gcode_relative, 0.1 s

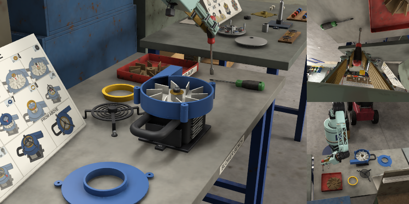R 572 -511 190, -59 -45 -67, 61 -79 0, 31. Base. Camera 817 1107 603, -3 -92 -40, -100 3 0

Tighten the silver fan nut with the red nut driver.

G91 G1 X-0.5 Y-0.5 Z-0.3 A2.0 B-2.9 C-0.2 S0.0
